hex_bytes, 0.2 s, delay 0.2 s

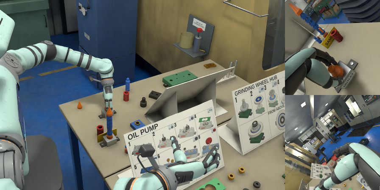R 146 461 448, 23 7 97, 97 7 -23, 81, tips 13 -10 103, 18 89 104, 3 90 105. L -127 880 1093, -1 100 0, -33 0 95, 30, tips 13 -18 104, 20 -61 105, 5 -61 106. Base. Camera 1788, 3 59 81, 100 -6 0

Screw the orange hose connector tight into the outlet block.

8017FC8028008008000008008008008008008008008008008038038077E47F83659E4800800800800800800800800800800800800
